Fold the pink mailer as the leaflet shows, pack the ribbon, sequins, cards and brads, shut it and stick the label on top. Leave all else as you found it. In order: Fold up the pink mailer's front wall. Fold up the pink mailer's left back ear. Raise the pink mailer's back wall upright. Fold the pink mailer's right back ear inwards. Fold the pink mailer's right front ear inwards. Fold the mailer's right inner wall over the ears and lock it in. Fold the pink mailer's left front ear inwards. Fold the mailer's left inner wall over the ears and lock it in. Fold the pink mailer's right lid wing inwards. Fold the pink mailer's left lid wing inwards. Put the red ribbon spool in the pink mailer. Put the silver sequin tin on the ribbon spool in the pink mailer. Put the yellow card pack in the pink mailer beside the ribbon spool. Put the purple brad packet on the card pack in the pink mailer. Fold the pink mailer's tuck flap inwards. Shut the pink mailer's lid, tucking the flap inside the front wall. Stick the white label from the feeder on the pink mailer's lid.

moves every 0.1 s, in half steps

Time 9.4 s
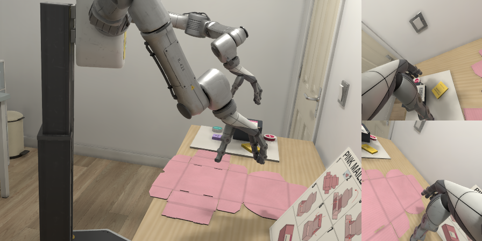C517 R550599497500600500598500521104t509490633i525612635m507613635r489613631e469488463 L571585613500600500402500479104t509510633i525388635m506387635r489387631e520520691

R494496500 L496498502
Li499500500m500502500
Li497500500m499521498r499511501
Li494500500m499547484r499545493
Li493500500m500557458r500562468
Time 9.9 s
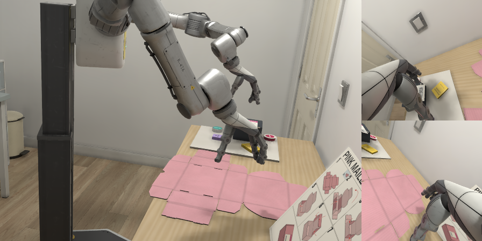C517 R550599497500600500598500521104t509490633i525612635m507613635r489613631e469488463 L571585613500600500402500479087t509510633i520388635m505427625r487421628e520520691

Lm501539455r501551444
Lm501515470r502522452
Lm501503488
Lm500501494r500499492
Lm500500495
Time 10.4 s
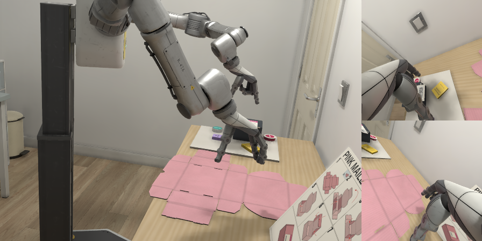C517 R550599497500600500598500521104t509490633i525612635m507613635r489613631e469488463 L571585613500600500402500479072t509510633i517389635m507453583r489457572e520520691

R494498500 L498496502
R494504500e500512500 Le502504496
R494514498e500520500 Le502510498
R494522498e500528500 Le502514498
R496528500e500534500 Le502516498
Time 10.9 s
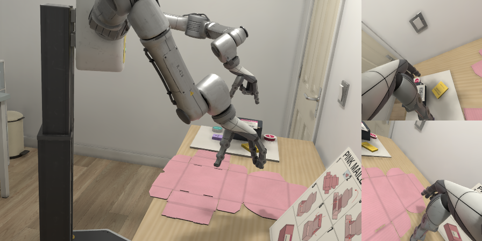C517 R550603497500600500598500521104t509490633i525612635m507613635r489613631e469491462 L571585613500600500402500479073t509510633i517389635m506453580r489456571e520521691

R496532500e500540500 Le502516498
R496532500e500540500 Le502518498
R494530500e500536500 Le502516498
R494526500e500532500 Le502516496
R494518500e500526500 L498498500e502512496
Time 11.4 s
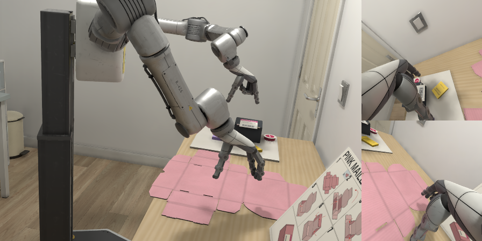C517 R550612497500600500598500521104t509490633i525612635m507613635r489613631e469500463 L571584613500600500402500479073t509510633i517389635m506453580r489456571e520525692

R494510500e498516498 L498500500
hold
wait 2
R494496498
hold
R496496500 L496498504
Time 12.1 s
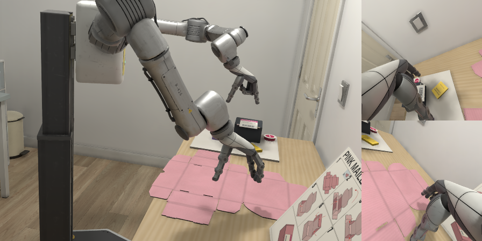C517 R550613497500600500598500521104t509490633i525612635m507613635r489613631e469502463 L571585613500600500402500479073t509510633i517389635m506453580r489456571e520526692

R498496504 L498498508 B499500499
R503494510500498500500 L501498512500498500500 B498499497
R509494513 L501498518 B498499494
R513496517500498498500 L501498522500496500500 B497499492
R517498523500496498500 L504498528500496500500 B496499490
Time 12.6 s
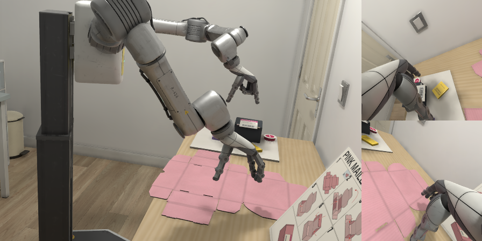C517 R551613497500600500598500521104t509490633i525612635m507613635r489613631e467505461 L571584613500600500402500479073t509510633i517389635m506453580r489456571e520526692

R522496529500494500500 L506498532500496500500 B494498489
R526496532500494500500 L506498538500494498500 B494498487
R530496538500494498500 L507498542500494500500 B493498485
R535498542498494498500 L509498546500494500500 B492498483
R541498548498492500500 L511498551500492500500 B491497482
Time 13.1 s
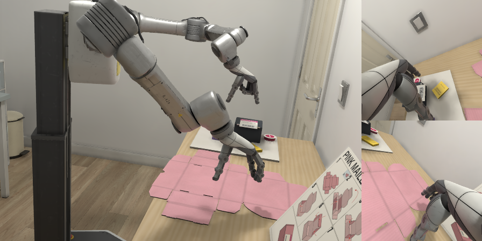C517 R550613497500600500598500521104t509490633i525612635m507613635r489613631e460514456 L571585614500600500402500479073t509510633i517389635m506453580r489456571e520525692

R543496552500492500500 L509498556500492500500 B491497481
R545496553500492498500 L512498559500492500500 B491497479
R549498555500492498500 L514500561500490500500 B490497478
R552498557500490500500 L512500565500490500500 B489496477
R552496559500490500500 L512498565500490500500e486504539 B489496476
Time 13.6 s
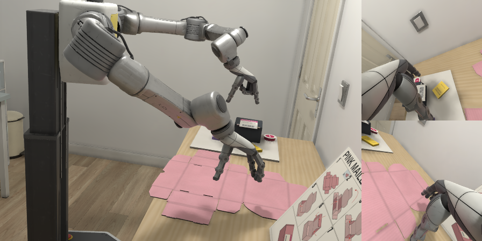C517 R551613498500600500598500521104t509490633i525612635m507613635r489613631e455527452 L571585614500600500402500478073t509510633i517389635m506453580r489456571e518525692

R554496561500490498500 L514496567500490500500e485508543 B489496475
R556498563500490498500 L514498567500490500500 B489497475
R556498563498490498500 L514500571500490500500 B488496476
R556496565498490498500 L514498571500490498500 B488496475
R556496565500490498500 L514496571500490498500 B489496475
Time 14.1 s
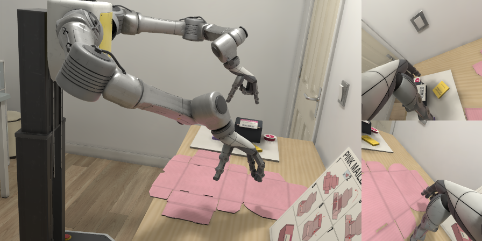C517 R551613498500600500598500522104t509490633i525612635m507613635r489613631e451538450 L571585614500600499402500478073t509510633i517389635m506453580r489456571e516525692

R554496563500490500500 L512496567500490500500 B489497475
R556498563500490500500 L514498569500490500500 B489497476
R554498561500490500500e566524532 L514500567500490500500 B489496476
R550496559500492498500e564520532 L514498565500490500500 B489496477
R549496555500492498500 L512498561500490500500 B489497477
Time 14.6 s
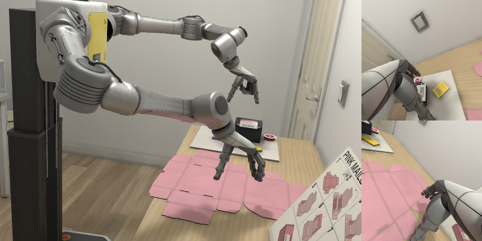C517 R551613498499600500598501522104t509490633i525612635m507613635r489613631e449545452 L571585615500600499402500478073t509510633i517389635m506453580r489456571e514524691

R547496553500492498500 L511498557502490500500 B490497479
R543496552500492498500 L509500558500492500500 B491497480
R541498550500492500500 L511500553500492500500 B491497481
R539498544500492500500 L511498549500494500500 B492498482
R534496540500494498500 L509498544500494500500 B493498484
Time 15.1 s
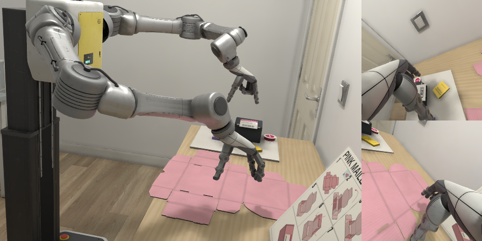C517 R551613498499600500598500522104t509490633i525612635m507613635r489613631e447549455 L571585615500600500402500478073t509510633i517389635m506453580r489456571e512523690

R530498534500494498500 L506498540500494500500 B494498486
R526498531 L506498534500494500500 B494498488
R522498527500496500500 L506498528 B495498490
R515498521 L503498522500498500500 B496498492
R513496517 L501498518500498500500 B497499494
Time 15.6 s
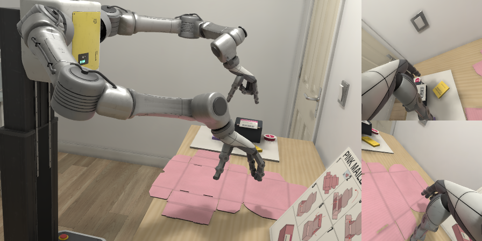C517 R551613499500600500598500522104t509490633i525612635m507613635r489613631e445551457 L571585615500600499402500478073t509510633i517389635m506453580r489456571e511522690

R509498510500498500500 L501498514 B498500496
R502498508 L500498508500498500500
hold
hold
hold
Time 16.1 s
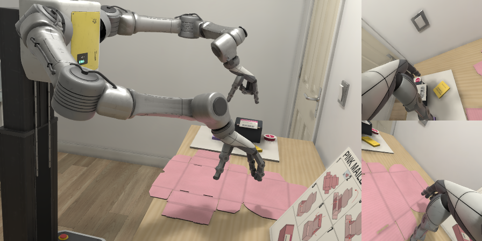C517 R551613499500600500598500522104t509490633i525612635m507613635r489613631e445551457 L571585615500600500403500478073t509510633i517389635m506453580r489456571e511522690

L496500502496500500500t500498501i499501500
Rt501503501i500496501m500496500r500496500 L487506511481494509500t501494501i500504501
Rt501507501i500493501m500493500r500493500 L477514521463488518500t502491500i500506500
R496498502t502510501i500491500m500490500r500490500 L473516526453484521500t502490500i500507499
Rt502510500i500491499m500495500r500495500 L471516524451482521500i500507499
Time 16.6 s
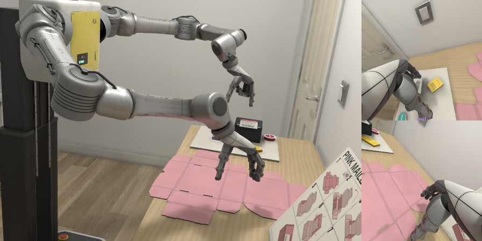C517 R551613499500600501598500522094t510496634i525606636m506607635r489607631e445551457 L568587617492598483404488473060t510502635i516397636m506453580r489456571e506526699

R494498498t500508501i500497500m500497500r500495500 L471512518451482521500t501495499i500507499
R494498496t500497499i500501500r500499500 L471510514453480521500t501493499i500509496
R494498494t500499499i500499500m500496500r500496500 L473508512453478521500t502491496i500510493
R494498494t500504500i500496500m500498500 L473508510455476521500t502490492i500510490
R492498494500498502500t501524500i499486501m500492500r500498500 L474508508455474521500t503491490i500504495
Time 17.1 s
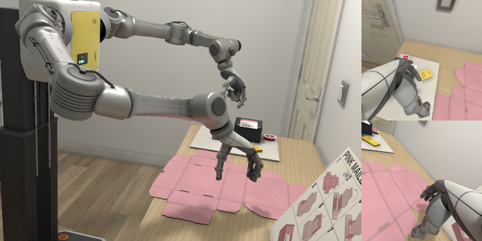C517 R550613498500600500598500522081t511503634i525599636m506600635r489600631e444551457 L560589619482577439416455468037t513487629i517414628m506453580r489456571e496533713

R492498494t500501500i500499500m500499500 L476508505455474523500t501496495i500504496
R492498494i500504499 L478506503457472523500t501497497i500503498
R490500493m500502500 L478506503459470522500
R490498493 L480506501461470524500
R489498491 L482508501461472524500t499501502i500502499
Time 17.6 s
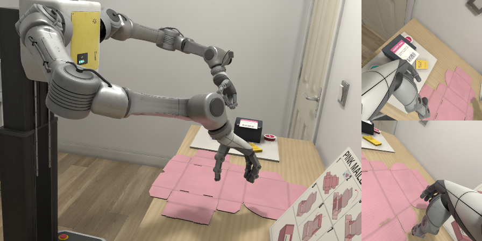C517 R548613496499600500597501523078t511504634i524599635m506599635r489599631e443550455 L555590619489546412437428471029t514481623i517419624m506453580r489456571e486542721

R489498491t500499500 L484508499461470524500t500496502i501507499m500500498r500500498
R490500493500500502500 L486508499462470526500t500498499i500499500m501500500r501500500
R490498493 L488508497464470526500t500496498i500502500m500500499
R487498491500498502500 L488510497464470526500t500500498i499496500m500500501r500500501
R487498489 L488510497464470526500i500498500
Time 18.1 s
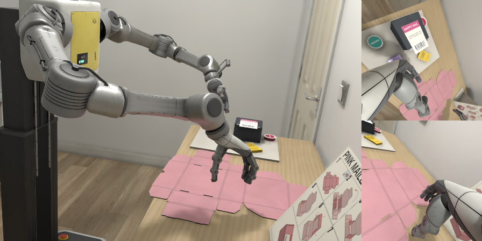C517 R546613494498600500597502523079t511503634i524599635m506599635r489599631e441549454 L553591618508513401463408485025t515478622i517421623m507453579r490456571e478551725

R487498489 L490512497466470528500
R487498491 L492512496466470530500t500501500
R487500491 L492512494466470530500
R487500489500498502500 L494514492466470530500
R485498487 L494512492466470528500
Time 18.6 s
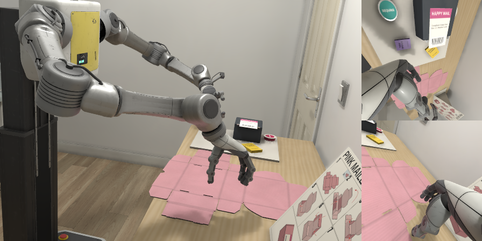C517 R543613491497600500597503524079t511503634i524599635m506599635r489599631e438548452 L553594617535489407490401508027t515480622i517419623m507453580r489456571e471562725

R485498489 L494514492466470530500
R485498489 L493512490466470530500
R485498489500500502500 L495512488466472530500
R487498489 L497512488466472530500
R487500489500498502500 L497512488466472532500
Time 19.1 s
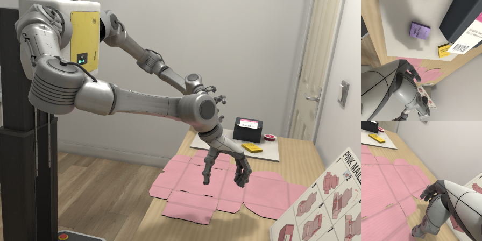C517 R540613488496600500597504525079t511503634i524599635m506599635r489599631e435546451 L553597616562476425511408538027t515480622i517419623m507453580r489456571e465572723

R485500489 L497510486466474532500
R485498489 L499510486466474532500
R485498489 L499510486466474532500
R487498489500500502500 L501508486466474532500
R487498491 L503506486466474532500
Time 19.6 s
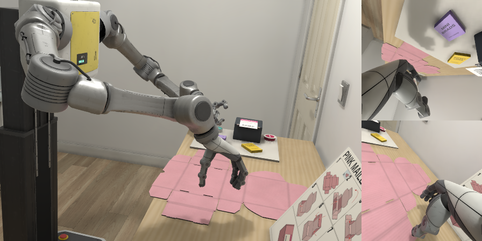C517 R536613485495600500597505526079t511503634i524599635m506599635r489599631e433545449 L555600613584479450523431568027t515480622i517419623m507453580r489456571e463580719

R487498491 L505506486466474534500
R485498489500498500500 L507506486466476534500
R485498489 L509504483466476534500
R487498491500498502500 L509504483468476536500
R488498493 L511504483468478536500
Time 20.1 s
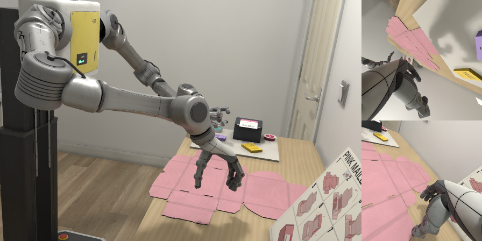C517 R533613483494600501596506527079t511503634i524599635m506599635r489599631e430544448 L558603610597497475522463590027t515480622i517419623m507453580r489456571e465585713

R489498491 L513504483470478536500
R487498491 L515504483470476538500
R487498491500500502500 L515504481470476540500
R488498493 L515504479472478542500
R490498493 L515506479474478542500
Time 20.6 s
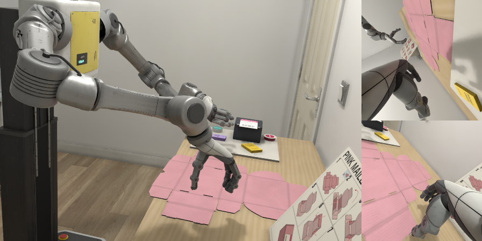C517 R531613480493600501596507527079t511503634i524599635m506599635r489599631e428542446 L562605605596527492510495599027t515480622i517419623m507453580r489456571e472585708

R490498493 L515508479476478541500
R490498493500498500500 L515510479477478543500
R490498493 L513510477481478545500
R492498494500500502500 L511512477483478547500
R492498496 L509512477485480547500
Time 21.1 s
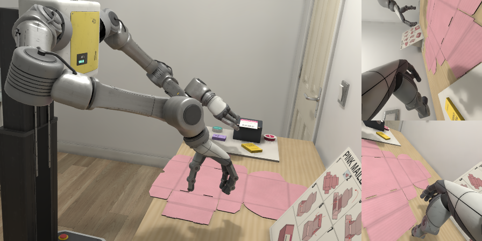C517 R529613478492600501596507528079t511503634i524599635m506599635r489599631e426541446 L566610600578562501488514598027t515480622i517419623m507453580r489456571e482581700

R492496496 L507512480489480549500
R492496496 L503510482491478549500
R494498496500498500500 L499510482493478551500
R494498496 L495508484495480550500
R494498498 L491506485497482550500
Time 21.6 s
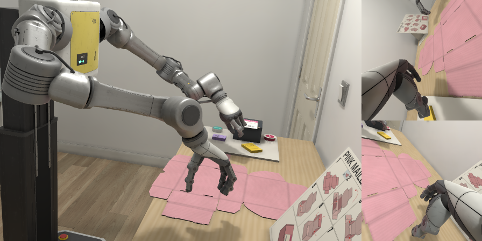C517 R527613476492600501595508529079t511503634i524599635m506599635r489599631e425540445 L565615595543590507463510593027t515480622i517419623m507453580r489456571e494574692

R494498500 L487504487499482552500
R496498500 L483502489501482552500
R496498500 L479496489501482552500
L477494491501486548500
L484494495502492532500
